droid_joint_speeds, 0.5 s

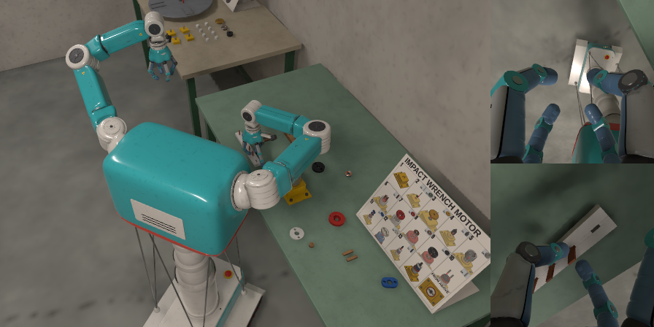R joints 83 33 -79 98 85 -82 -59, 429 -66 40, 0 0 -100, -76 65 0, 14, tips 0 -14 123, 96 0 109, 0 14 123, -96 0 109. L joints 103 77 -65 104 -63 108 20, 402 299 331, 0 -1 -100, 82 -57 1, 43, tips 0 28 123, 28 0 123, 0 -28 123, -29 0 123. Torso joints 404. Base. Camera -716 -613 1329, 61 31 -73, 44 -90 -2

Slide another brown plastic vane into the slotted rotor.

[0.00, 0.00, 0.00, 0.00, 0.00, 0.00, 0.00, 0.96, 0.000, 0.008, 0.000, 0.000, 0.000, 0.000, 0.000, -0.010, 0.000, 0.000, 0.000, 0.000, 0.00, 0.00, 0.00, 0.00, 0.00, 0.00, 0.00, 0.65, 0.000, 0.000, 0.000, 0.000, 0.000, 0.000, 0.000, 0.000, 0.000, 0.000, 0.000, 0.000, 0.000, 0.000, 0.000, 0.000]
